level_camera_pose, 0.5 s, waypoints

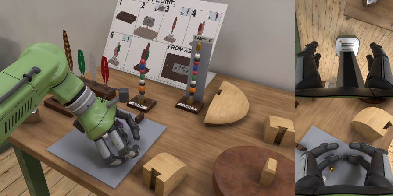R -21 386 398, 63 78 0, 1 0 -100, 22, tips 18 -19 130, 18 19 130, -18 18 130, -18 -19 130. L -435 278 406, 0 100 0, 96 0 -29, 126, tips 18 74 147, 18 -74 147, -18 -74 147, -18 74 147. Base. Camera 405, 2 53 85, 100 -3 0
R495597349563578500501500400022t500500500i500500500m500500500r500500500 L391570351500600500596500471126t500500500i500500500m500500500r500500500 B500500500

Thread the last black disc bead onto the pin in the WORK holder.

R495597349563578501501500400013t500504500i500495500m500495500r500505500
